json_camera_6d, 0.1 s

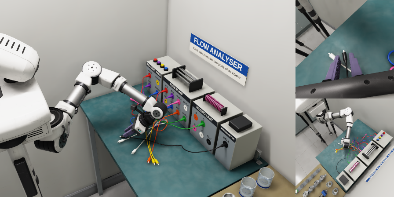R -105 170 1466, -70 51 50, 14 -58 80, 23. Base. Camera 1028, 0 -81 -58
{"arm": {"position": [-0.105, 0.170, 1.466], "rotation": [-0.695, -0.636, -0.335, 0.144, -0.581, 0.801], "gripper": 0.023}, "base": [0.000, 0.000, 0.000]}

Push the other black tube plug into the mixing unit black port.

{"arm": {"position": [-0.113, 0.180, 1.476], "rotation": [-0.695, -0.636, -0.336, 0.143, -0.580, 0.802], "gripper": 0.021}, "base": [0.000, 0.000, 0.000]}
